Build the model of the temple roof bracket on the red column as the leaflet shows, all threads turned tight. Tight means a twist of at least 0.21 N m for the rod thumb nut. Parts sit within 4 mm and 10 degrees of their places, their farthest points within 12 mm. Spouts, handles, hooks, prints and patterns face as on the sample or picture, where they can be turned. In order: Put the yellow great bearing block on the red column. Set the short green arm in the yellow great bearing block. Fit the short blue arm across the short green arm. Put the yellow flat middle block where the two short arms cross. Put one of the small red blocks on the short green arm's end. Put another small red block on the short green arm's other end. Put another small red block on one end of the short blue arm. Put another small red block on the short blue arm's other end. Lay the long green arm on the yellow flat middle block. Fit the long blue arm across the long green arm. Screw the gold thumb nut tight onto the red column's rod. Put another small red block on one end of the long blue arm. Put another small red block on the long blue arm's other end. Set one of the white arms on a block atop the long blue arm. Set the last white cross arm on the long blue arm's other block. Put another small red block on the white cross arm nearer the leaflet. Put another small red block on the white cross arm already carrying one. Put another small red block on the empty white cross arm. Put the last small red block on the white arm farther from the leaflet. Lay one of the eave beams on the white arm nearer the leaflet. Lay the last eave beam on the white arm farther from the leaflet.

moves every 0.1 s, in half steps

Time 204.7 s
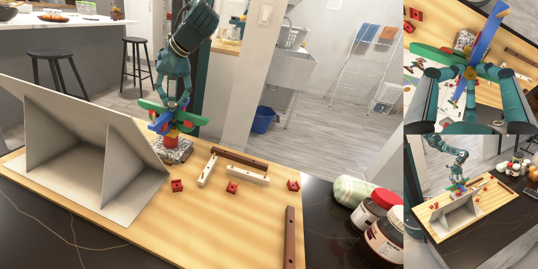C533 R487565388501600500593499464025t500478651i518510651m482510651e498494445

R500500500500382500500
R500500502500380500500
R500500502498380500500i498499499m502499499
R498500500498380500500
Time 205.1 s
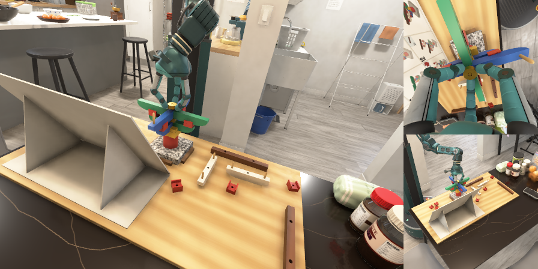C533 R487565388501600501589499545025t500478651i517510651m482510651e497506460

R500500500498380500500
R500500500500384500500
R498500500498388498500
R498500498498422498500
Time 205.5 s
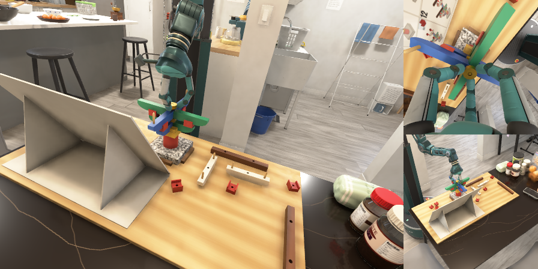C533 R487565389500600500530500595025t500478651i517510651m483510651e494512470

R500500498498464500500t500502499i497499499
hold
hold
Rt500498501i500500501m498501501
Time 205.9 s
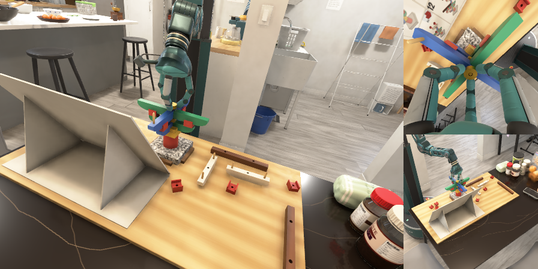C533 R487565388500600500523500597025t500479651i518510651m483510651e493512471

R500500500500502498500t500502500i495497498m504498499
Rt500507498i489494495m510494496
R500502500500508500500t500504498i492496496m507496497
R500502500502544500500t500502499i494497497m505497498
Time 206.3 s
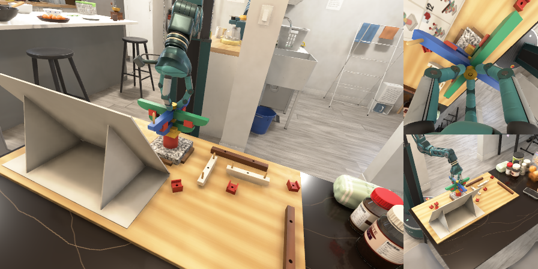C533 R487565388501600500527500596023t500479651i517510651m484509651e493512471

R502500500502586500500t500504498i492495496m507496496
R502500500502610502500t500505498i491495496m508495496
R502500498500618502500t500507497i490494495m509495495
R500500498500620502500t500508497i488493494m511494495
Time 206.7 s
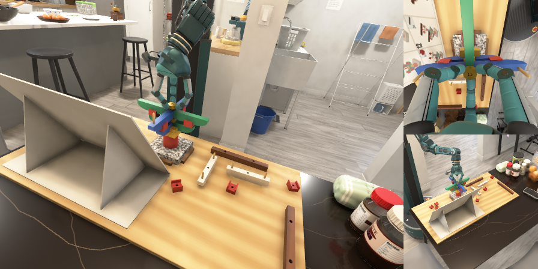C533 R487565388501600500586499550022t500479651i517510651m484509651e496509464

R500500500500620500500t500509496i487492493m512493493
R500500500500620500500
R500500498502620500500
R500500498502620500500m512493494
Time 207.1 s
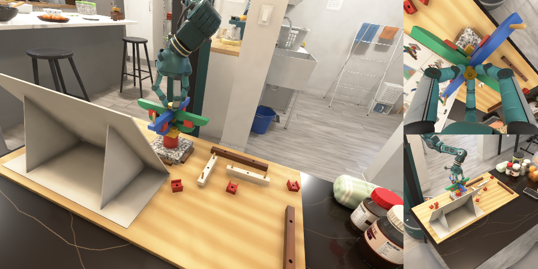C533 R487565388501600500595499469022t500480650i516509651m484509650e498499450

R498498500502612502500
R498498502502576502500
R498498502500534500500
R498498502500508500500
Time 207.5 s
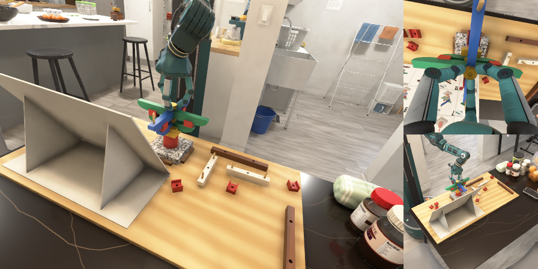C533 R487565388500600500572500431022t500480650i516509651m484509651e497488439

Rt500506498i490494495m510494495
Rt500505498i491495496m509495496
Ri492495496m508495496
Rt500502499i497498498m503498498
R498500502500494500500t500500499i500500499m499500500
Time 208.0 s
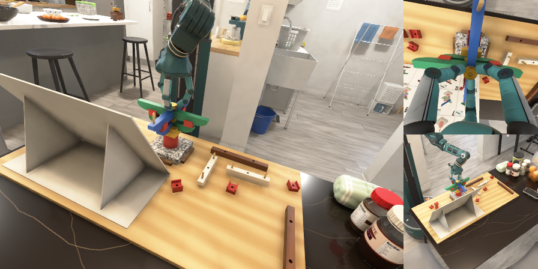C533 R487565388500600500572500431023t500479651i517510651m483510651e497487439

R500500500500456500500t500500499i499500500
R500500500500412498500m501500500
R500500500498388498500t500501500i499499500
R500500502498382500500
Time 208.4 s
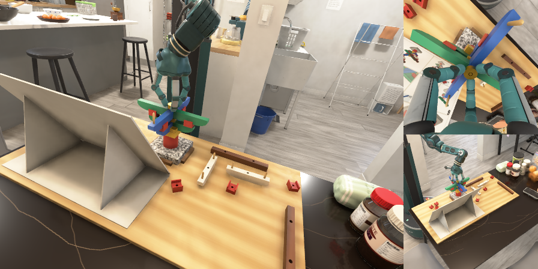C533 R487565388501600500599499484025t500479650i518510652m482510651e498497448

R500500502498380502500
R500500502498380500500i498499499m502499499
R500502500500380500500
R498502502500382500500i498499499
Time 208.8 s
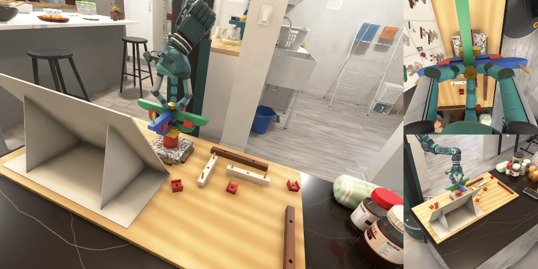C533 R487565388500600501578499563024t500479651i518510651m483510651e497508463

R500500500498384500500
R500500500498388498500t500502500m502499499
R500500498498422498500
R500500498498464500500t500503499i497498498
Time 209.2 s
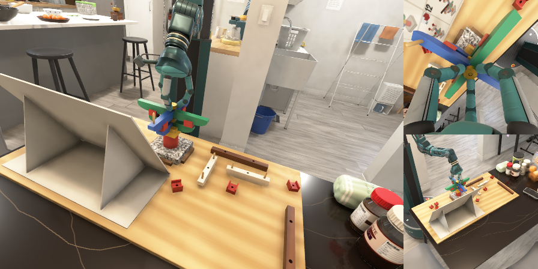C533 R487565388501600500524500597024t500479651i518510651m483510651e493512471

hold
hold
Rt500498501i500500501m499500501
R500498502502500500500t500502500i495497499m504498499
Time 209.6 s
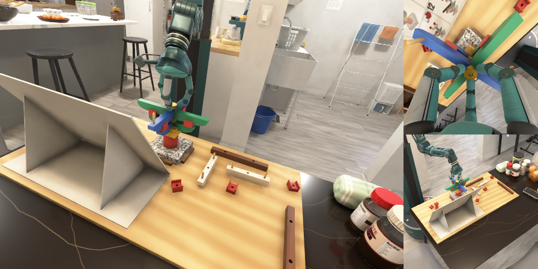C533 R487565388500600500523500597025t500478651i518511652m482510651e493512471

Rt500507498i489494496m510494496
R500500500502508500500t500511495i485491492m514492493
R500500500500544500500t500509496i489493494m510494495
R502500500500586500500t500506497i492495495m508496496
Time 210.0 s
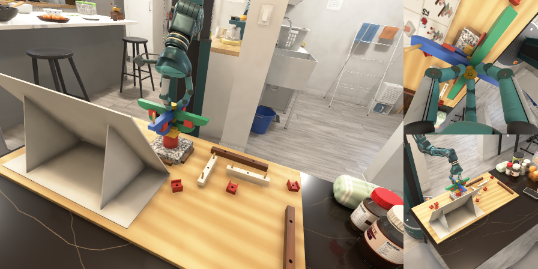C533 R487565388501600501541499591022t500480651i516509651m484509651e493512471

R502500500500610500500i491495495
R502500500500618502500t500508497i490494495m510494495
R500500500502620502500t500510496i488493494m511493494
R500500500502620502500i487492493m512493493
